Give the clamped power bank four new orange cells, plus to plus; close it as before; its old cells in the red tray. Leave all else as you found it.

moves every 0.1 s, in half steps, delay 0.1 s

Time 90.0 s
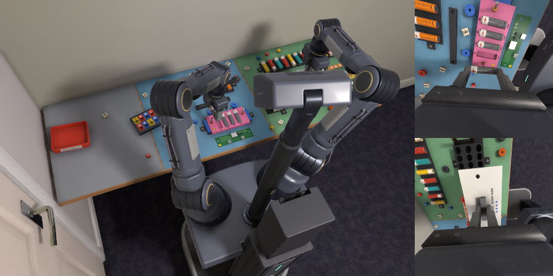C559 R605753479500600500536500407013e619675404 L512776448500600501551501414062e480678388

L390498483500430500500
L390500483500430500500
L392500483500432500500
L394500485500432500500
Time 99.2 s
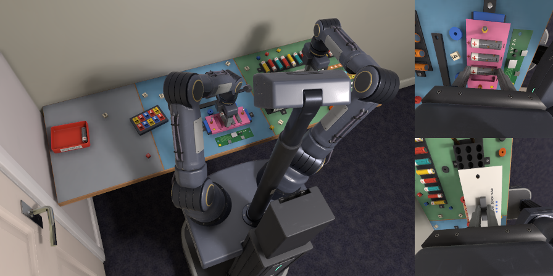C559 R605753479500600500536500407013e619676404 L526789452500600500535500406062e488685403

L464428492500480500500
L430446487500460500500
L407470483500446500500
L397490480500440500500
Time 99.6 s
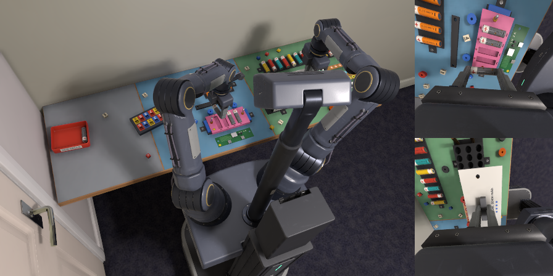C559 R605753479500600500536500407013e619676404 L516775450500600500554500416062e483679392

L393498481500436500500
L391500482500436500500
L391500482500436500500
L393498481500436500500
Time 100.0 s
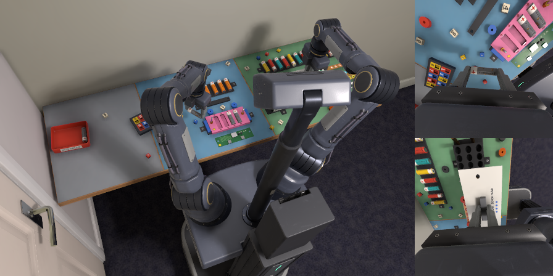C559 R605753479500600500536500407013e619676404 L493775447500600500587500450062e476677382

L392498479498436501500
L393498481498438501500
L393498481500436500500
L393498481501438502500
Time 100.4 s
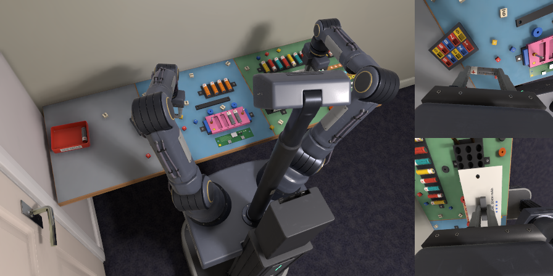C559 R605753479500600500536500407013e619676404 L467775443501600500600499503062e470676375

L394498482501438502500
L393500481500436500500
L393500481500436500500
L394500482498438501500e490508517
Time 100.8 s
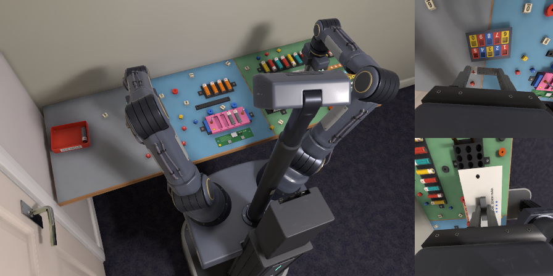C559 R605753479500600500536500407013e619676404 L446775440501600500590499543062e467677375

L393498481500436503500
L396498481501438502500
L393498481500438500500
L393498481500436500500
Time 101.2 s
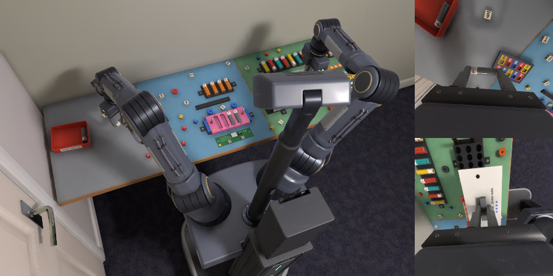C559 R605753479500600500536500407013e619676404 L423775436500600500560500580062e464680379

L393500481501436502500
L393500481501436502500
L393498481500438500500
L396502481500438500500
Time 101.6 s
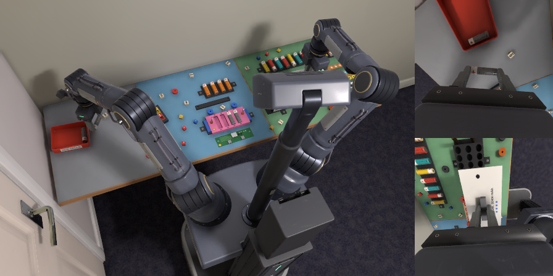C559 R605752479500600500536500407013e619676404 L399775433500600500515500599062e457686386

L407524483501444502500
L421544485500454503500
L453552491498472501500
L480548497500488500500
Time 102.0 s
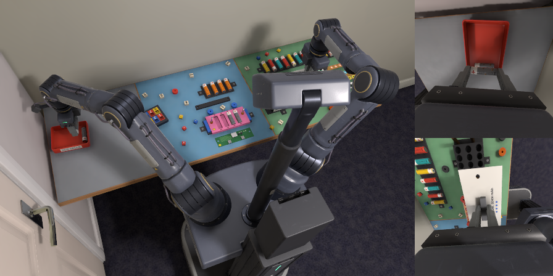C559 R605752479500600500536500407013e619675404 L380781430500600499477501597062e447697393

L497526500501496502500
L503508498
L502498499
hold
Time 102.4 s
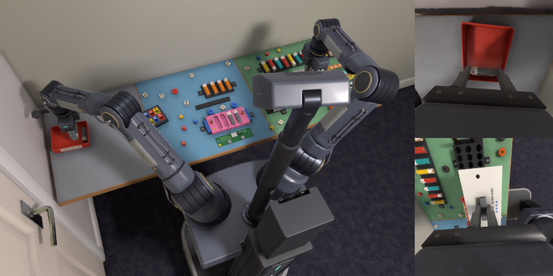C559 R605752479500600500536500407013e619675404 L379787430500600500474500596062e444701395

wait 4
L504496499
hold
hold
hold
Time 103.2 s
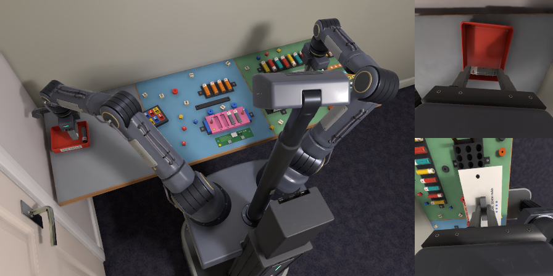C559 R605752479500600500536500407013e619675404 L379786430500600500474500597062e444701395

L502524499
L502546499
L502546499
L502528499502500499510
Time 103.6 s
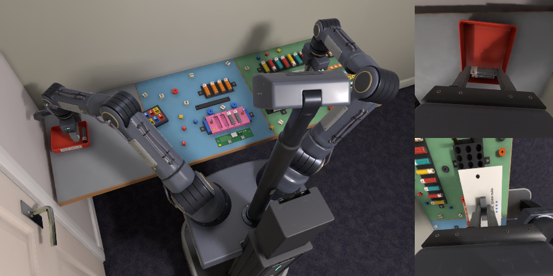C559 R605752479500600500536500407013e619676404 L379792430500600500474500597062e443703396

L500512497502500499508
hold
hold
hold
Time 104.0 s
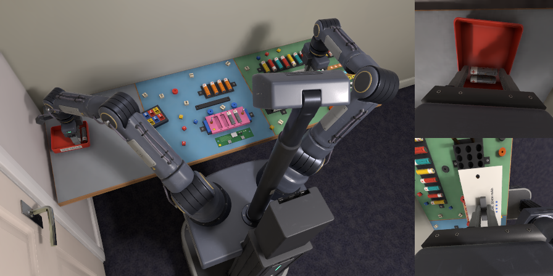C559 R605752479500600500536500407013e619675404 L379795430501600500474500597070e442704396

hold
L502478499
L503454500501502502500
L514428502501508502500
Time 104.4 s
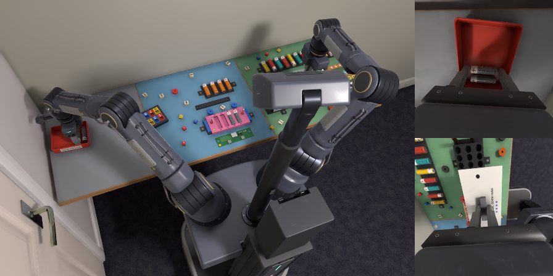C559 R605752479500600500536500407013e619675404 L379794430501600500474500597070e443703396

L532416503500518500504
L566432508498536501500
L594466515500552500500
L609486518499560498500
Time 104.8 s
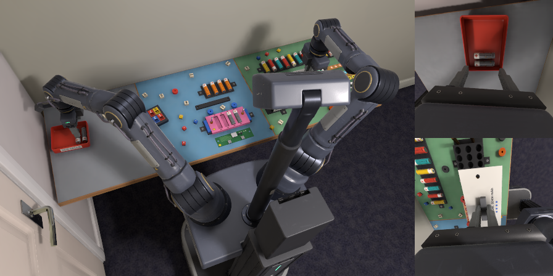C559 R605752479500600500536500407013e619675404 L386779431500600500488500599074e449694391

L608496517499560498500
L606498518500560500500
L608498517500560500500
L610498517500562500500
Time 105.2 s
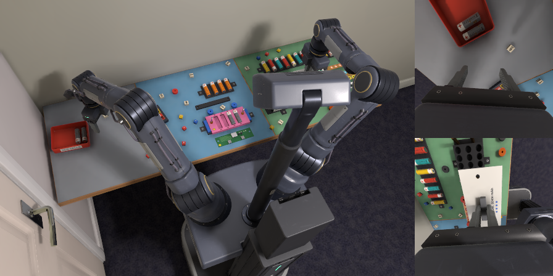C559 R605753479500600500536500407013e619676404 L410778435500600500533500594074e459684384

L608498517500562500500
L608500517499560498500
L608500517499560498500
L610498517500562500500
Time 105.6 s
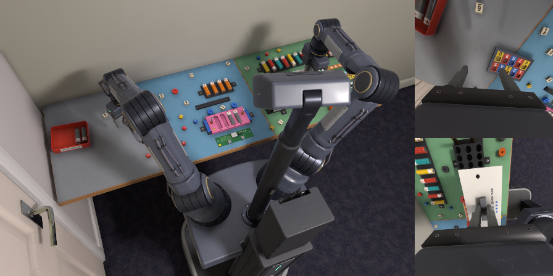C559 R605752479500600500536500407013e619676404 L434777438500600500572500569074e465679378

L608498517500560500500
L609498518500562500500
L609498518500562497500
L608498517500560497500
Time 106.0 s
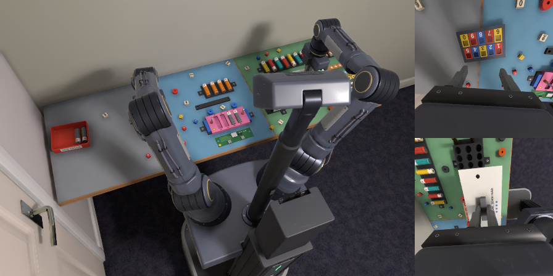C559 R605753479500600500536500407013e619676404 L457777442499600500596501529074e469677377

L606500515500560500500
L609500515500562500500
L608500517500560500500
L608498517500560500500e531502532
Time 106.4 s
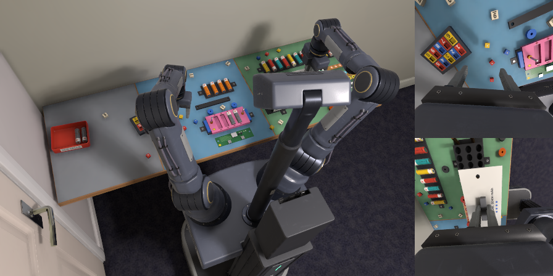C559 R605753479500600500536500407013e619676404 L484777446500600500597500477074e475677382

L608498517499560498500
L609498515500562497500
L606500518502562499500
L606500518502562499500
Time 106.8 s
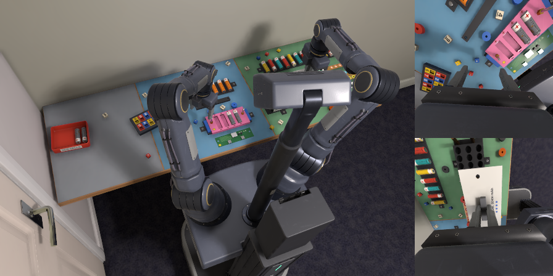C559 R605753479500600500536500407013e619675404 L505777450500600500580500440074e480678388

L605502516500558500500
L598520514500554500500
L581540511502546499500
L546556505502528499500
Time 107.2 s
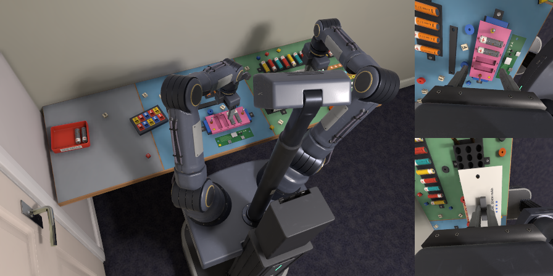C559 R605753479500600500536500407013e619675404 L528779453499600500546500411074e489682398

L514562499
L499550498
L496532498499498498476
L499514498
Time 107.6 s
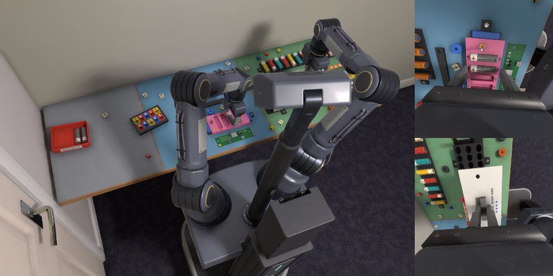C559 R605753479500600500536500407013e619675404 L534791454500600500535500406074e493687406

L499502498502500499500
hold
hold
hold
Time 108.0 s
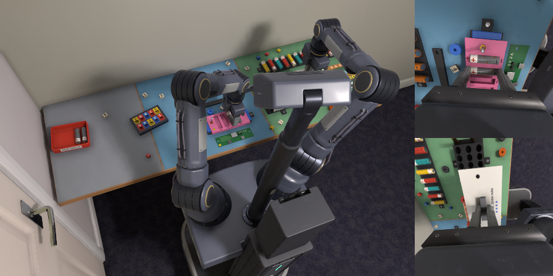C559 R605753479500600500536500407013e619675404 L534793455500600500535500406062e493687407

L499484496
L499466496
L500434497
L495416496500496500500
L464426492500480500500
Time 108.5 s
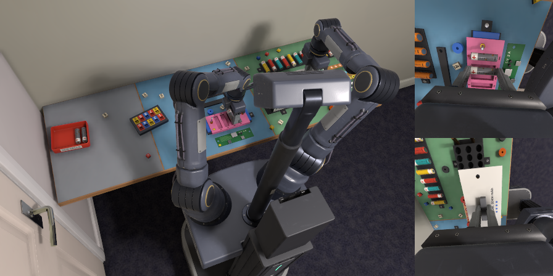C559 R605752479500600500536500407013e619675404 L534787454500600500535500406062e492685403

L430444487500462500500
L404470482500450500500
L394490479498444501500
L392498479498442501500
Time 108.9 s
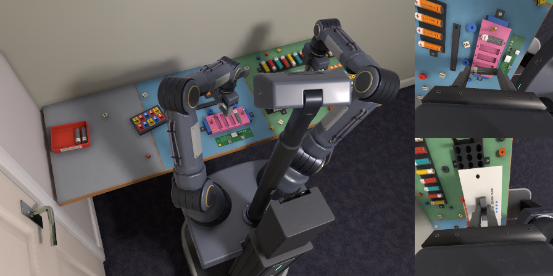C559 R605753479500600500536500407013e619675404 L521775452500600501557500418062e485679393

L389500479500440500500
L393498478500442500500
L392498479500440500500
L392500479500440500500
